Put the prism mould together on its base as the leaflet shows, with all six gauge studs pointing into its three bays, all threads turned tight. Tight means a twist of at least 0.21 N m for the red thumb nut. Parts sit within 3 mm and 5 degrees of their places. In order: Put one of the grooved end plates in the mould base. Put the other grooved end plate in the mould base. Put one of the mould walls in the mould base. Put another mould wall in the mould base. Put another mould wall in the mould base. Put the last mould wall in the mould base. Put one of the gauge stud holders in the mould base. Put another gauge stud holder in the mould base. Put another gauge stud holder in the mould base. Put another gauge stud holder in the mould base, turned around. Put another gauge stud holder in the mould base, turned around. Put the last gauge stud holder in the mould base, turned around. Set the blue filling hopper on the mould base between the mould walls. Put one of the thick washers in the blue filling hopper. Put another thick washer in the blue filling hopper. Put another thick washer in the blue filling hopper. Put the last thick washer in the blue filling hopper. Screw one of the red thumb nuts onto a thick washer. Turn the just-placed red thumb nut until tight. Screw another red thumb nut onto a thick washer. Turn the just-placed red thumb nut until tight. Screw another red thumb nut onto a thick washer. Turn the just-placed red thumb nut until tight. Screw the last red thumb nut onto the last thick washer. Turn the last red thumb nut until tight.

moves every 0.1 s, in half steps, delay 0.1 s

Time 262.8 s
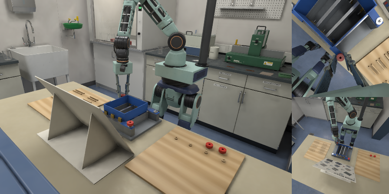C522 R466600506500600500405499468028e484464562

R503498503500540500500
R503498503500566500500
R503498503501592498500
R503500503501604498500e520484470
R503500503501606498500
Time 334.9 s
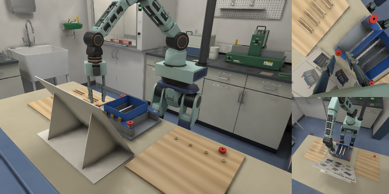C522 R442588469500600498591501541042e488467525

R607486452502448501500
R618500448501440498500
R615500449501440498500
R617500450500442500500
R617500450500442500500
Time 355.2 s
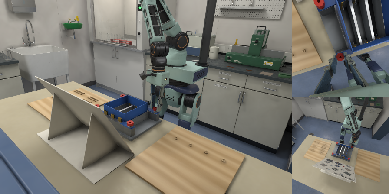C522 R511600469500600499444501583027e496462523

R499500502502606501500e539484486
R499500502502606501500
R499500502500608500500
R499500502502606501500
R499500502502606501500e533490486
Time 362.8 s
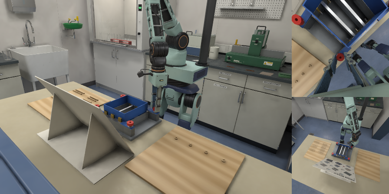C522 R511600469500600500483500599029e503459521

R500500503500602500500
R502500501500600500500
R502500501502578501500
R502500501502550501500
R502500501500536500500
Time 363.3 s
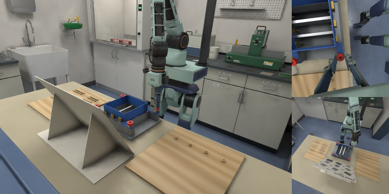C522 R511600469500600500557500582029e510457518

R502500501500536500500e504500498
R502500501500536500500
R502500501500538500500
R502500501500552500500
R502502501501564498500
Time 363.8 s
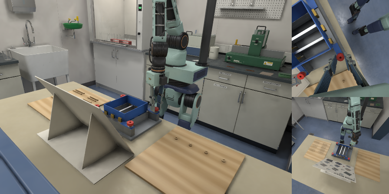C522 R511600469500600499588500548029e513456517

R500500500500546500500
hold
hold
hold
R500500500500484500510
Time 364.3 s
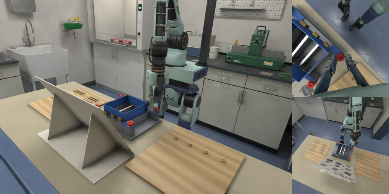C522 R511600469500600499594500535029e515456516

R500500500500464500509
R500500500500438500500
R500500500500414500500
R500500500500400500500
R500502500500396500500
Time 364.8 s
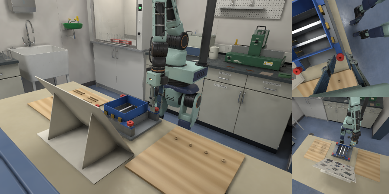C522 R511600469500600499544501590038e511457518

R500502500500394500500e463512513
R500500500500394500500
R500500500500394500500
R500500500500394500500e459516514
R500500500500394500500
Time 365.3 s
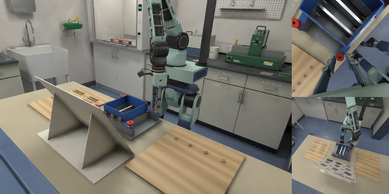C522 R512600469500600499456500590038e501460522

R500500500500392500500
R502500501500394500500e456522515
R500500500500394500500
R500502500500392500500
R500502500500392500500
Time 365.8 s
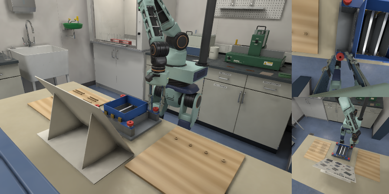C522 R512600469500600499400500498038e489466525

R500500500500396500500e459532514
R500500500500394500500
R500500500500394500500
R501500498500394500500e464534511
R500500500500394500500
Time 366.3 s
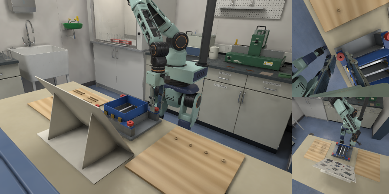C522 R512600469500600499441500419038e479475529

R500500500500394500500
R500500500500392500500e469534508
R500502500500394500500
R498502499500394500500e472536508
R500500500499396502500
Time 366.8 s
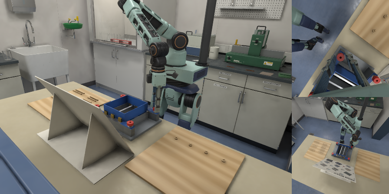C522 R511600469500600500538500408038e471484532

R500500500500406500500
R500500500500420500500e483524504
R500500500500452500500
R500500500
hold
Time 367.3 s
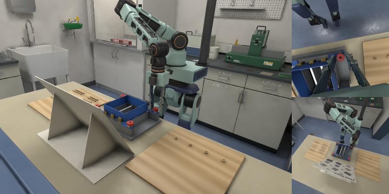C522 R511600470500600500583500444038e467489533

hold
R500500500500516500480
R500500500500536500500
R500500500500562500500
R500500500500586500500e515478497
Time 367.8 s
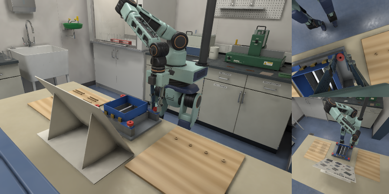C522 R511600469500600500564500424029e469486532

R500500500500600500500
R500500500500604500500e522470493
R500500500500606500500
R500500500500602500500
R500500500500576500500e520480496
